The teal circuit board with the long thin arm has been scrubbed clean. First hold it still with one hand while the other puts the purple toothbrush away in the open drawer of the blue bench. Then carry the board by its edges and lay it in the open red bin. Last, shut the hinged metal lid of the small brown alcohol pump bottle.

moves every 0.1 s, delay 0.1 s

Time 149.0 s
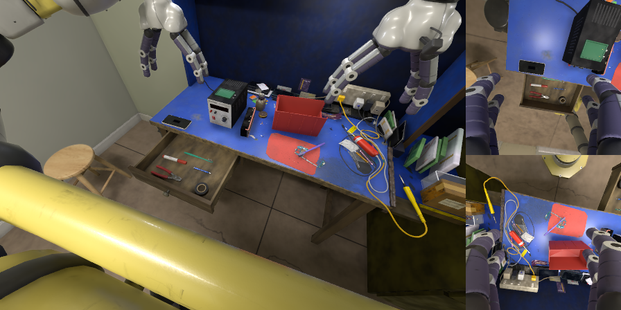C551 R609583374500600500403500524202t529383735i529616735m471616735r471384735e668517272 L445592434500600500597500476201t529617735i529383734m471383734r471617734e356537361

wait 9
R500501500 L501500500t500499500i500501500m500501500r500499500
R498504497501497499500 L508501497500501500500t500488500i500512500m500512500r500488500
R495509493503493498500 L516503494500503500500t500488500i500512500m500512500r500488500
R492515489505489497500 L526505490500504500500t500490500i500511500m500511500r500489500
R491519487506486497500 L533506488500505500500t500494500i500511500m500511500r500489500
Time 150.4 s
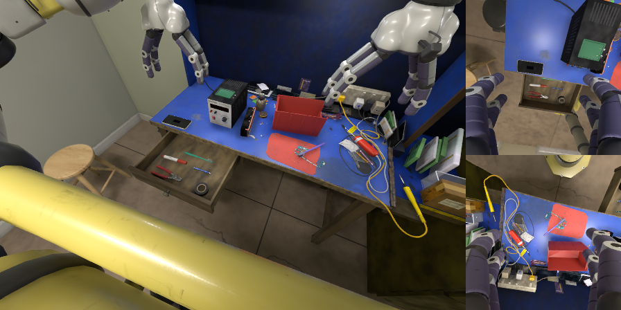C551 R608585372501600502402501520202t529383735i529616735m471616735r471384735e669518272 L448593433500600500597500474187t529606735i529394735m471394735r471606735e358537362

R490522486507484497500 L540508486500506500500t500495500i500511500m500511500r500489500
R490524485507483497500 L543508485500507500500t500495500i500511500m500511500r500489500
R489524484507483497500 L544508484500507500500t500493500i500511500m500511500r500489500e525497510
R489523484507483497500 L544507485500507500500t500492500i500511500m500511500r500489500
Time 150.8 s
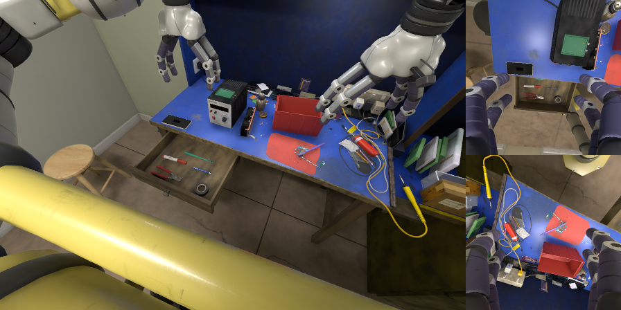C551 R605594367506599512400506498202t529383735i529616735m471616735r471384735e675521266 L463596427500600500594500466166t529599735i529407735m471407735r471593735e366538365

R489523484507483497500 L544508484499507499500t500492500i500511500m500511500r500489500
R490523484506483497500 L544508484499507499500t500492500i500511500m500511500r500489500
R490523485506483497500 L543508485500507499500t500491500i500512500m500512500r500489500
R489524484506483497500 L544508485500507499500t500491500i500512500m500512500r500488500
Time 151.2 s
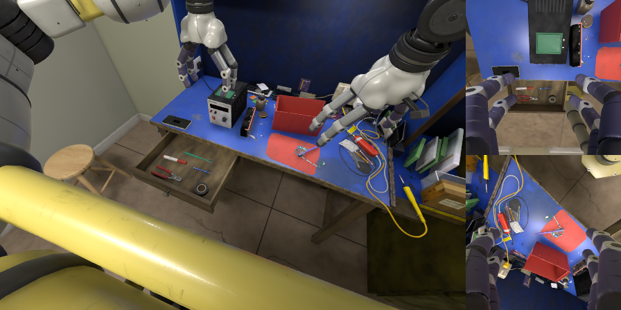C551 R600604362508597524404514474202t529383735i529616735m471616735r471384735e680525261 L481599421499600500590501457142t529588735i529421735m471421735r471579735e377537369

R490524484507484498500e514511485 L543508485500507499500t500491500i500512500m500512500r500488500e529499507
R490523485507484498500 L543508485500507499500t500490500i500512500m500512500r500488500
R490524484507483497500 L544507483500507499500t500490500i500512500m500512500r500488500
R491524484506483497500 L544507484500507499500t500490500i500512500m500512500r500488500
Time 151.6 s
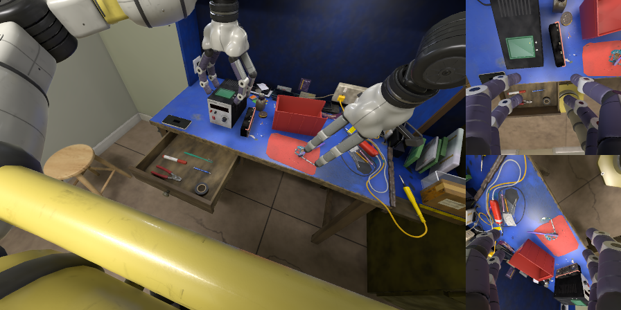C551 R595613356506593536414523454202t529383735i529616735m471616735r471384735e686530256 L499603414499600500585501448114t529576735i529435735m471435735r471565735e391537373

R490525484506482497500 L544508485500507499500t500489500i500512500m500512500r500488500
R490524484507483497500 L544509485500507499500t500489499i500512492m500512492r500488492
R491524484507483497500 L544508484500507499500t500488500i500512485m500512485r500488485
R491523485507483497500e513516483 L543508484500506499500t500488500i500506490m500506490r500494490e535500501
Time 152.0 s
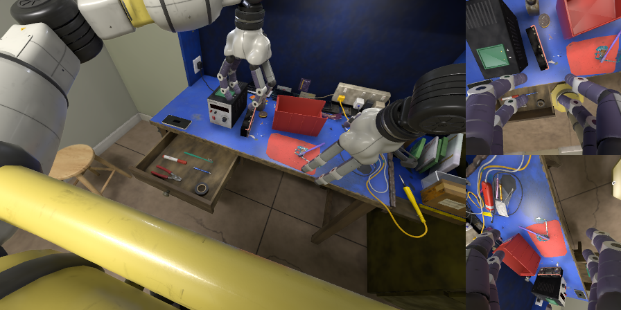C551 R591623350501589545430533437202t529383735i529616735m471616735r471384735e690537251 L517606408499600500580501440085t529562735i529451733m471451733r471549733e405538375

R491524485506483498500e511515483 L543507485500506499500t500488495i500504490m500504490r500496490
R490524485507483498500 L544508484500507499500t500488486
R491524485507483497500 L544508484501507499500t500491488i500502497m500502497r500498497
R491526485507483497500 L544509484501507499500t500495502i500509496m500509496r500491496
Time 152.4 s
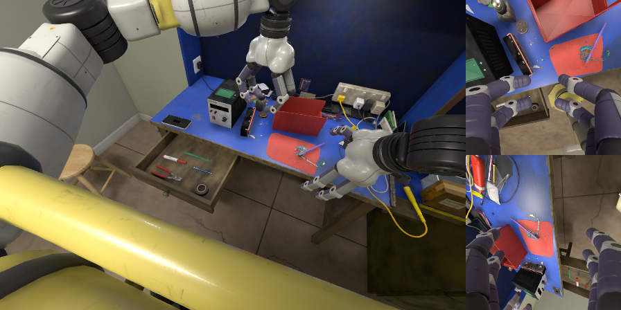C551 R586632344494584554450544426202t529383735i529616735m471616735r471384735e695543245 L535609401499600499574500432059t529545728i529460718m471460718r471540718e422538375

R490529486507483497500 L543508485501507499500t500502503i500500499m500500499r500500499
R491533488506484498500e508525485 L544508485500507499500t500499493
R493537494505488498500e506523492 L543508485501507499500t500495494i500504498m500504498r500496498
R494538499503492499500e502525499 L541508485501506499500t500500497i500498501m500498501r500502501
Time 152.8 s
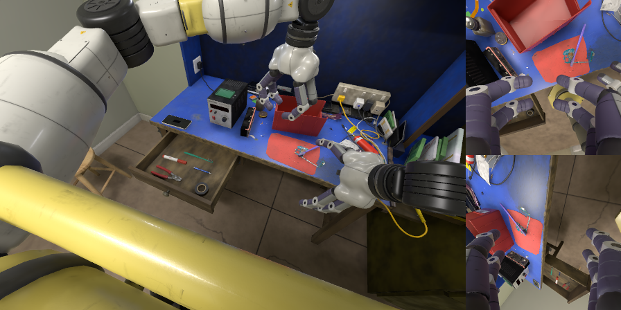C551 R582644339485579559472554421202t529383735i529617735m471616735r471384735e699553240 L553612394499600499566500425053t529542724i529463716m471463716r471538716e439540373

R495538504501496500500e500526505 L538507486501506499500t500500497
R498537506500499501500e497522507 L533506489501505499500t500501496
R499529508 L525503492501504498500
R499523505 L515504494t500500499i500499500m500499500
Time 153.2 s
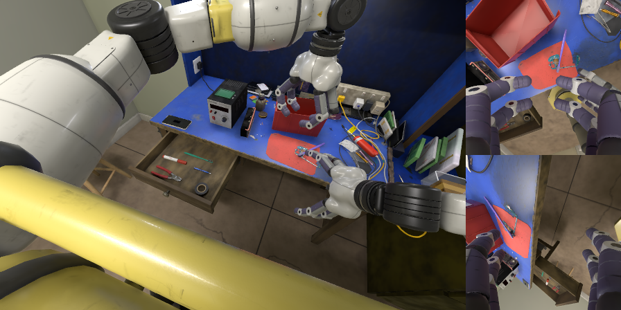C551 R579659340481578560479557420202t529383735i529617735m471616735r471384735e698563241 L569615388499600499560500420052t529539718i529461717m471461717r471539717e454541369

R500511504 L507501498501501499500
R501505502
L500500500
L499500500500500499500
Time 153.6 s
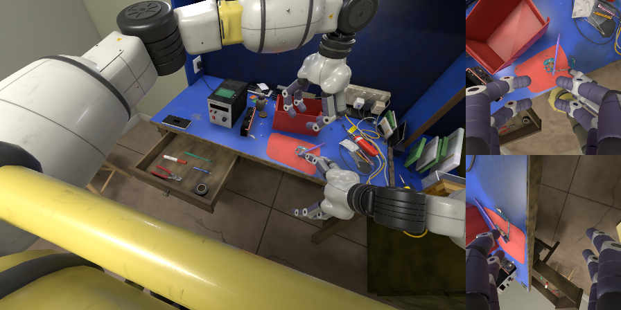C551 R579665341481577560478557420202t529383735i529617735m471617735r471384735e698566243 L573616387499600500558501418053t529539717i529461717m471461717r471539717e458542368

R500501500
R500508500 L500500500
R500516500
R500518500500499500500
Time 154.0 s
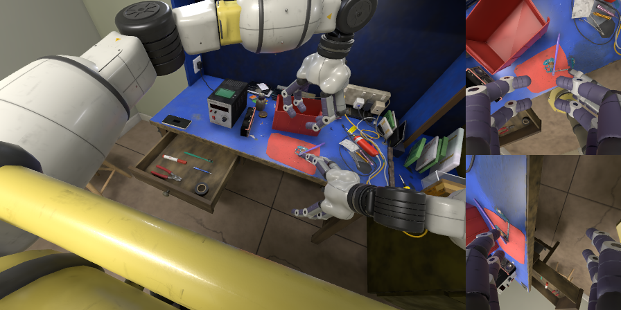C551 R579666341481578560478556420202t529383735i529617735m471616735r471384735e698567243 L573616387500600500558500418053t529539717i529460717m471460717r471539717e457542368

R501514501
R501508500
hold
R500501500
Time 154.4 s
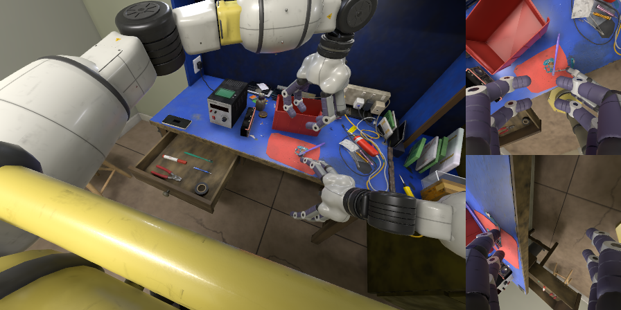C551 R579672341480578560479556420202t529383735i529617735m471617735r471384735e698572243 L573616387500600500558500418053t529539717i529460717m471460717r471539717e457542368

hold
R500502500
R500502500
hold
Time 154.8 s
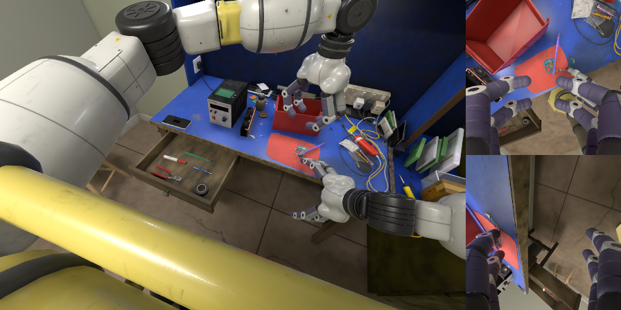C551 R579672341480577560479557420202t529383734i529617735m471617735r471384735e698572242 L573616387500600500558500418053t529539717i529460717m471460717r471539717e457542368

hold
hold
R500501500 L510505500500499500500t500489494i500511494m500511494r500489494
L522511500500498501500t500496500i500507498m500507498r500493498
Rt500501501 L536518499499498502500t500502500i500502495m500502495r500498495
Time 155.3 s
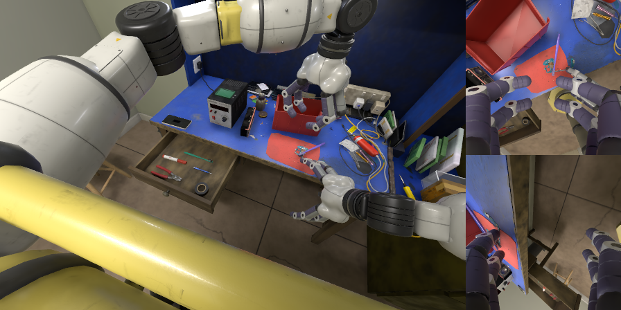C551 R579673341481577560479557420202t529382734i529617735m471617735r471384735e698572243 L574616387500600500558500419048t529536715i529463715m471463715r471537715e459542368

R501502500t500502501 L543523499500497502500t500496497i500502497m500502497r500498497
L540533499501497501500t500497500i500513494m500513494r500488494
L531543499502498500500t500491498i500523490m500523490r500477490
L517553500t500502499i500500501m500500501r500500501
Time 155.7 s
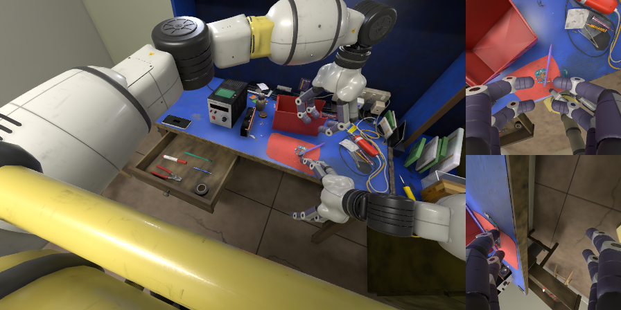C551 R579673341481577561479557421202t529382734i529617735m471617735r471384735e697573243 L590625386497600497561500421035t529531713i529471710m471471710r471529710e478548359

Rt501503501 L506556501t500498497i500492504m500492504r500508504
R499501500 L501554501
Rt501503501 L499548502t500498499
Rt500504501 L500537501
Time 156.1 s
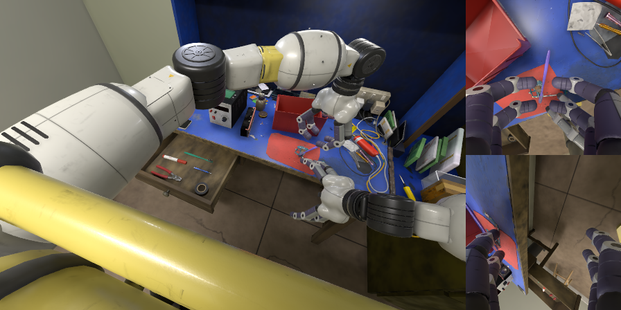C551 R579673341481577561479557421202t530382734i529617735m471617735r471384735e698573242 L594647386496600498562501421031t529529711i529473710m471473710r471528710e484559357

L500528500
L500521500
L500518500
L500510500
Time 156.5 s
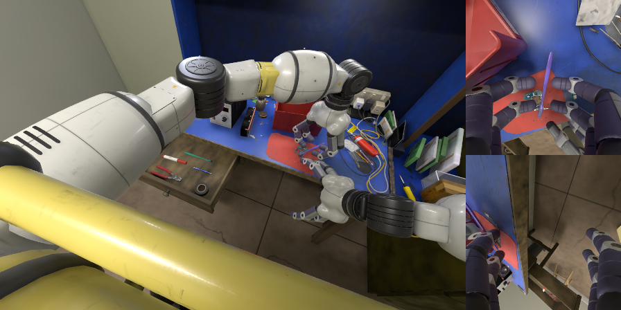C551 R579673341481577561479557421202t530383734i529617735m471617735r471384735e697573243 L594660386497600499562501421031t529529711i529472710m471472710r471529711e483566357

Rt500504501
hold
hold
L500501500t500493500i500505500m500505500r500495500
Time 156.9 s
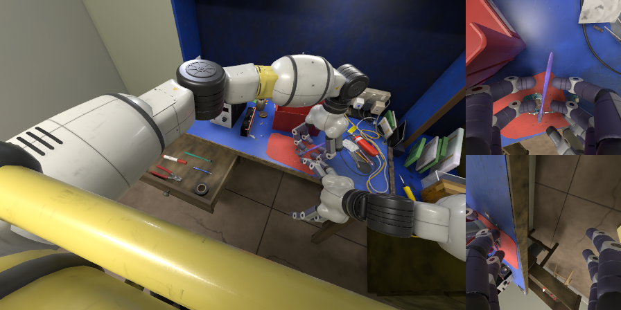C551 R579673341481577561479557421202t530383734i529617735m471617735r471384735e697573243 L594663386498600499562501421031t529529711i529472710m471472710r471529711e483568358

hold
Rt500504502 L500501500i500505500m500505500r500495500
Lt500497500i500505500m500505500r500495500
Li500505500m500505500r500495500
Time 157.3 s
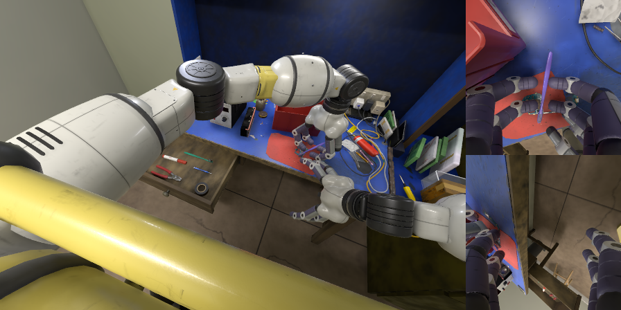C551 R579673341481577561479557421202t529383734i529617735m471617735r471384735e697573243 L594663386498600499562501421020t529522711i529476710m471476710r471524711e483568358

Lt500497500i500505500m500505500r500495500
R500502500 Lt500497500i500505500m500505500r500495500
Lt500496500i500505500m500505500r500495500
Lt500496500i500505500m500505500r500495500
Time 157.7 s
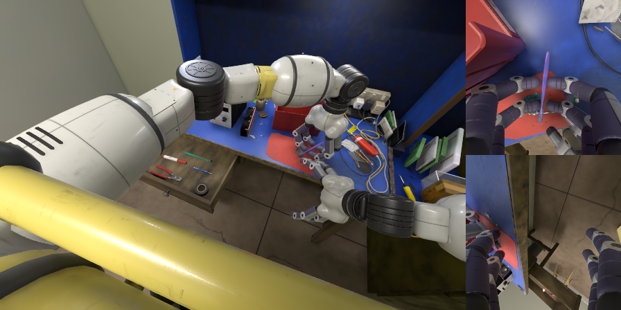C551 R579673341481577561479557421202t529383734i529617735m471617735r471384735e697573243 L594663386498600499562501421011t529519711i529482711m471482710r471518711e483568358

R500501500 Lt500496500i500505500m500505500r500495500
Lt500501499i500500499m500500499r500495500
Lt500499498i500503498m500503498r500497498
R500502500 Lt500496497i500506496m500506496r500495496
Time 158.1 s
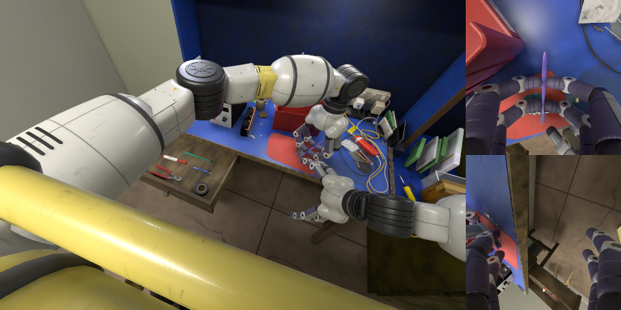C551 R579673341481577561479557421202t529383735i529617735m471617735r471384735e698573242 L594663386498600499562501421005t529517711i529485711m471485711r471514711e483568358

L500500500t500494497i500509495m500510495r500493495
L500494500
L500488500i500508496m500508496
R500501499t501504502 L500483501
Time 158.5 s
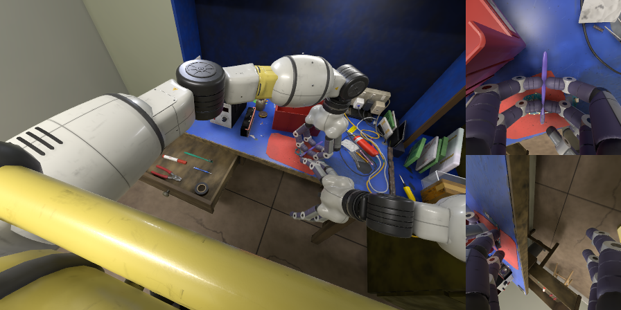C551 R579673341481577561479558421202t529383735i529617735m471617735r471384735e697573242 L594662386498600499562501421003t529516710i529486710m471486710r471513710e482567358

L500484500
L500486500
R500502500t500505501 L500488500
L500493500
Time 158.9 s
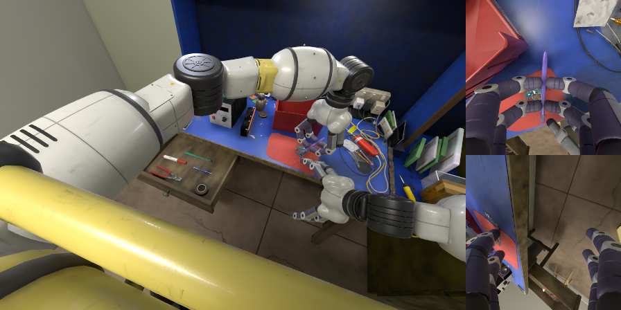C551 R579673341481577561479557421202t530383735i529617735m471617735r471384735e698573242 L594656386498600499562501421003t529516710i529487710m471486710r471513710e482564358

hold
hold
hold
L500488500
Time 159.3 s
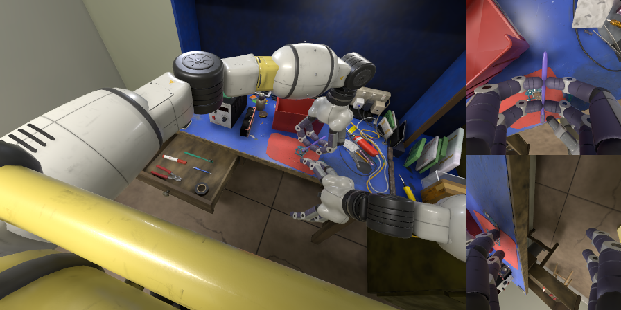C551 R579673341481577561479558421202t529383734i529617735m471617735r471384735e698573242 L594654386498600499562501421003t529516710i529487710m471486710r471513710e482563358

L496478499
L481473495500499500500
L464479490
L450487488499498500500
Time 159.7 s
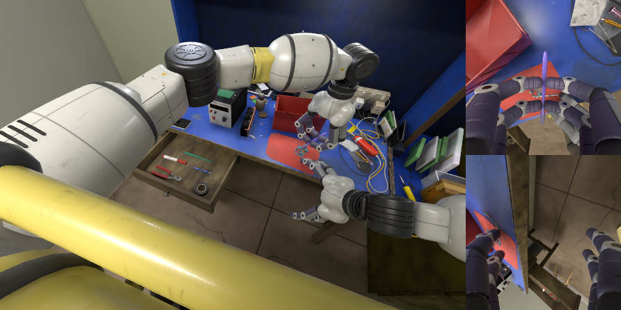C551 R579673341481577561479558421202t529383734i529617735m471617735r471384735e697573242 L589646385498600500563501422003t529516710i529487710m471486710r471513710e478559360

L445492485498498500500
L443495484498498501500
R499501500 L442496484497498501500e443492517
L442496485497498501500e445494514
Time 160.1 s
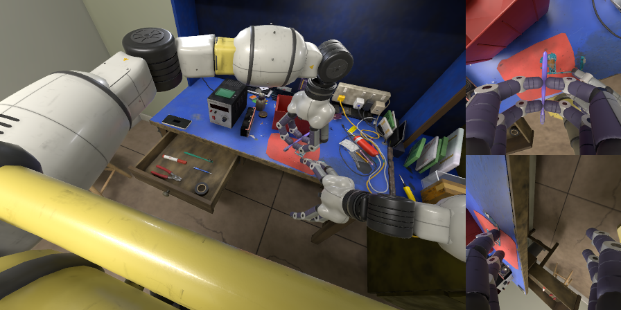C551 R579673341481577561479558421202t529383734i529617735m471617735r471384735e698573242 L568642379500600502564502424003t529516710i529487710m471486710r471513710e453554371

R500502500 L442496486497498502500e446495510
L441497487497498502500
R500502499 L441500489496497502500
Rt501505502 L441499493497497502500
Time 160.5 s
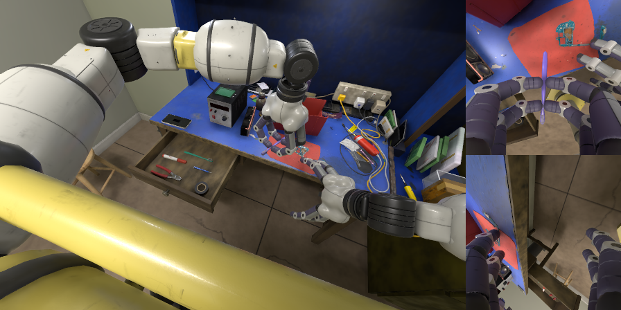C551 R579672341481577561479558421202t529383734i529617735m471617735r471384735e698573242 L544640373500600502567501425003t529516710i529487710m471486710r471513710e428550376

L440502494
L440505496498498502500
L441507500498498502500
L441508503498498502500e446501493
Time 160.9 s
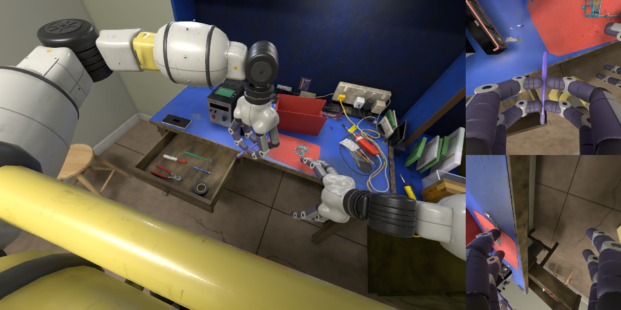C551 R579672341481577561479557421202t530384735i529617735m471617735r471384735e698572242 L520640371501600501569500428003t529516710i529487710m471486710r471513710e404551377

L441509504498498502500
Rt500503502 L441510505498498502500
L440513506498497502500
R500502500 L442513507
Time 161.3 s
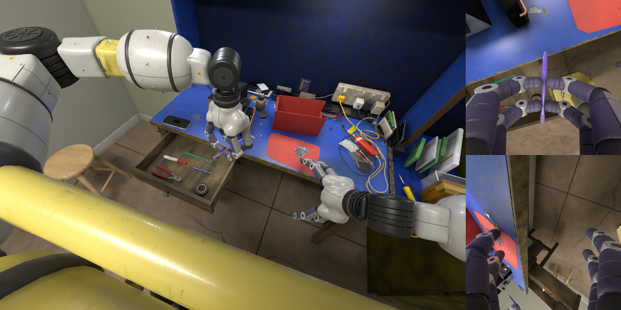C551 R579673341481577561479557421202t530383735i529617735m471617735r471384735e698573242 L496645373501600500571500430003t529516710i529487710m471486710r471513710e380554373

Rt500504501 L444513507499498501500e449507480
L449521506e454507480
L458530505500498502500
L473540503
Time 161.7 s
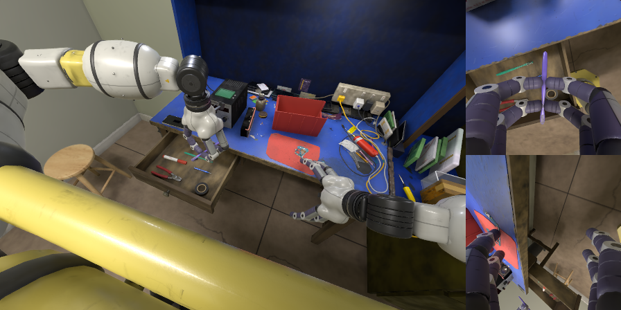C551 R579673341481577561479558421202t530383735i529617735m471617735r471384735e698574242 L474652376502600500573499431003t529516710i529487710m471486710r471513710e358558365

R500501500 L485545502
Rt500503501 L495548501
L499547500e503517502
R500502500 L501543499
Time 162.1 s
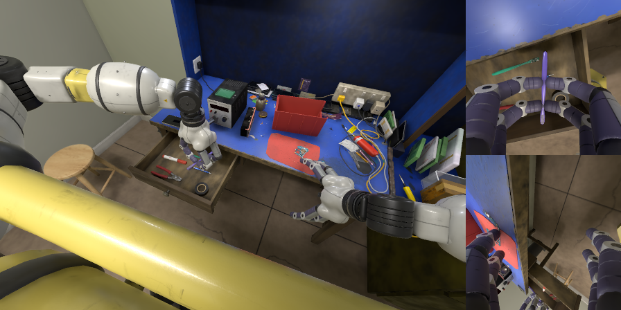C551 R579673341481577561479557421202t529383735i529617735m471617735r471384735e698573242 L468668376500600499574500432003t529516710i529487710m471486710r471513710e353566362

L501537500
L500531500501500499500
R500501500t500504501 L500525500
L500520500
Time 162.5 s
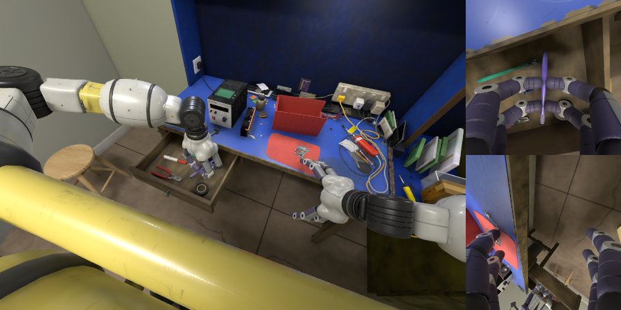C551 R579673341481577561479557421202t529383735i529617735m471617735r471384735e697574242 L468686376499600499574500432003t529516710i529487710m471486710r471513710e355572363

L501516500
L501510500
hold
Rt501503501 L500500500
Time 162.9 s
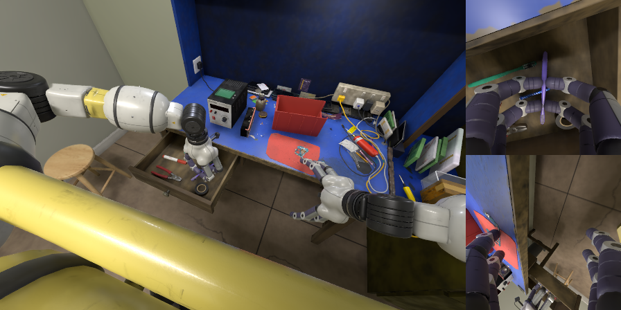C551 R579673341481577561479557421202t529383734i529617735m471617735r471384735e698574242 L468691376500600500573500432003t529516710i529487710m471486710r471513710e355576363

hold
Lt500497498i500505497m500506497r500494496
R500502500 Lt500499499i500502499m500502499r500498499
Lt500501500i500499500m500499500r500501500
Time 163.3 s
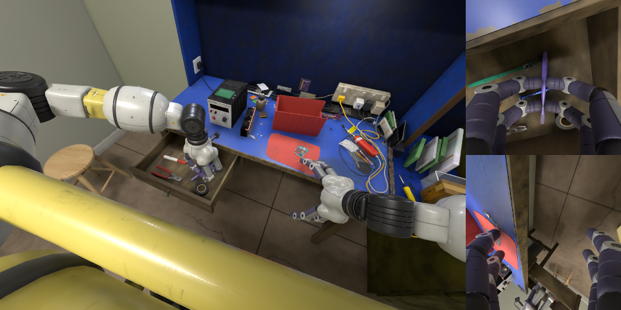C551 R579673341481577561479557421202t530383734i529617735m471617735r471384735e698574242 L468691376500600500573500432004t529516710i529486710m471486710r471513710e355576363

R500501500 Lt500503500i500497500m500497500r500503500
Lt500505500i500495500m500495500r500505500
Lt500507500i500492500m500491500r500509500
R500502500 Lt500504500m500493500r500507500
Lm500496500
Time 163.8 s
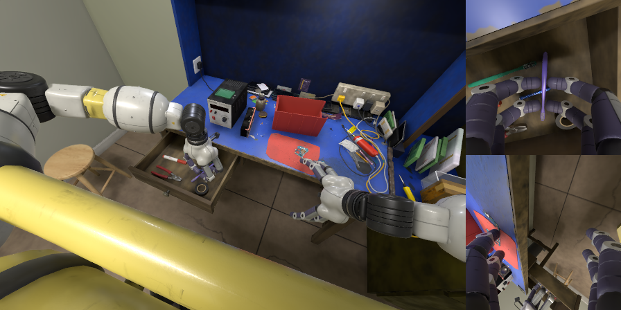C551 R579673341481577561479557421202t530383734i529617735m471617735r471384735e698574242 L468691376500600500573500432012t529520710i529482710m471482710r471517710e355576363

hold
R500501500
L500498500
L500490500
L500478500
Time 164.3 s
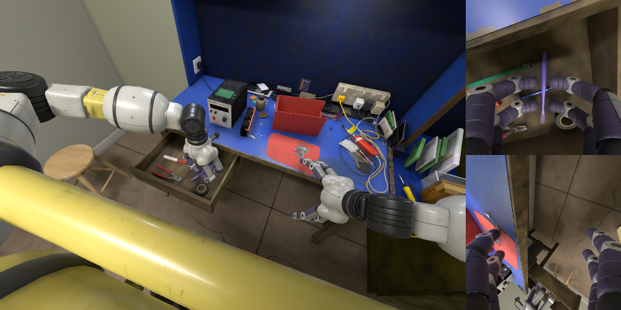C551 R579673341481577561479557421202t530383734i529617735m471617735r471384735e698574242 L468691376500600500573500432021t529523710i529477710m471477710r471523710e355576363

Rt500504501 L500464500e495482499
L500455500e495477499
R500502500 L500448501e496476499
L501446501e499477500
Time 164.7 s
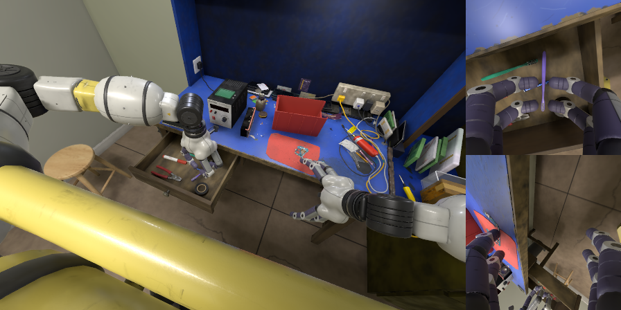C551 R579673341481577561479557421202t530384734i529617735m471617735r471384735e698574242 L468678376500600501574500432021t529523710i529477710m471477710r471523710e353570362

Rt500503502e500499501 L501450501e500478500
L500455500e501479500
L500464500
R500501500 L500476500
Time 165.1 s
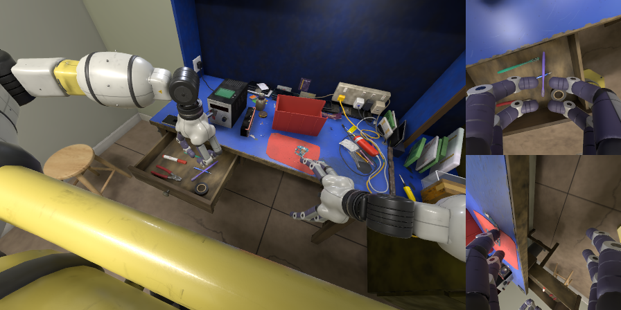C551 R579673341481577561479558421202t529383735i529617735m471617735r471384735e697573242 L468657376501600501573500432021t529523710i529477710m471477710r471523710e351560361

L500489501
hold
R500502500
hold
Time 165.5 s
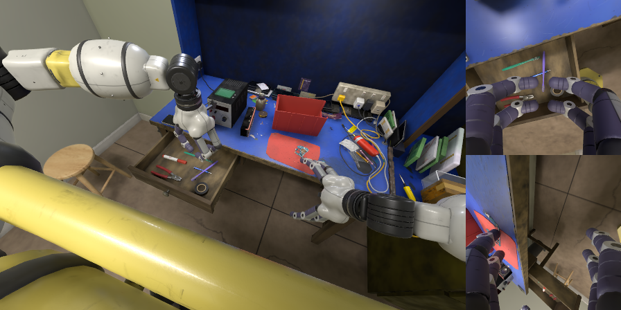C551 R579672341481577561479558421202t529383735i529617735m471617735r471384735e698573242 L468650376500600500573500432021t529523710i529477710m471477710r471523710e351557361

Lt500500501i500500501m500500501r500500501
Rt500503501 Lt500511510i500489510m500489510r500511510
Lt500531520i500461524m500461524r500539524
Lt500570524i500434524m500434524r500566524
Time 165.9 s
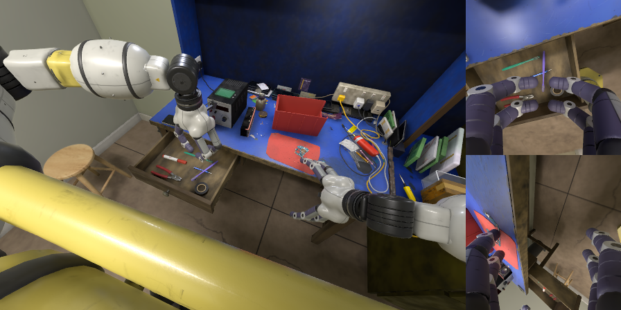C551 R579673341481577561479558421202t529383735i529617735m471617735r471384735e698573242 L468650376500600500573500432026t529526714i529474713m471474713r471526713e351557361

Lt500571514i500424512m500424512r500576512
Rt501503501 Lt500553502i500451501m500451501r500549501
Lt500526496i500473496m500473496r500527496
Lm500490498
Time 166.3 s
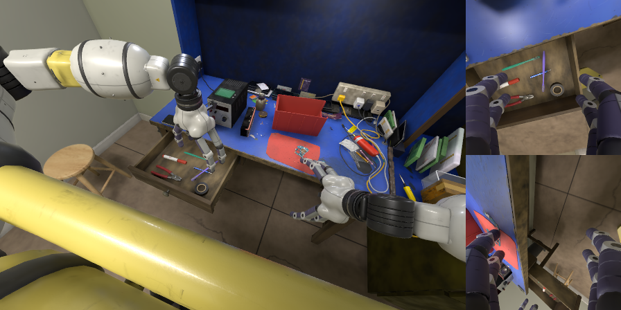C551 R579673341481577561479558421202t529383735i529617735m471617735r471384735e698573242 L468650376500600500573500432187t529606737i529393737m471393737r471607737e351557361

Lt500504499
hold
Li500499500r500501500
R500500500 L502499500t500490500i500506500m500506500r500494500
